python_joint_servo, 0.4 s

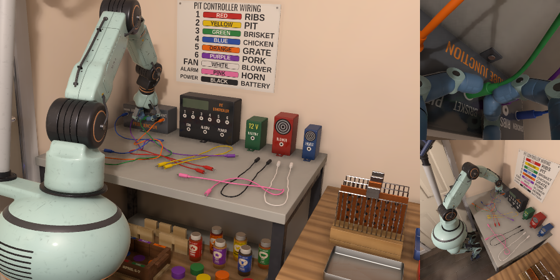R joints -15 33 88 25 26 -117, 601 220 57, 35 32 -88, -40 90 17, 8, tips 0 -16 135, 6 8 130, -7 6 131. Torso joints 237. Base. Camera -882 -748 529, 87 39 -30, 42 -91 4
arm.servo_j([-0.258, 0.573, 1.543, 0.428, 0.462, -2.048])
arm.gripper.move(0.008)
arm.move_thumb(0.000, -0.016, 0.135)
arm.move_index(0.006, 0.008, 0.130)
arm.move_middle(-0.007, 0.006, 0.131)
torso.move(0.237)
base.move(0.000, 0.000, 0.000)

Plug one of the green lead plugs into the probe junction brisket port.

arm.servo_j([-0.255, 0.591, 1.503, 0.422, 0.467, -2.052])
arm.gripper.move(0.000)
arm.move_thumb(0.000, -0.001, 0.125)
arm.move_index(-0.003, -0.002, 0.122)
arm.move_middle(0.002, -0.002, 0.122)
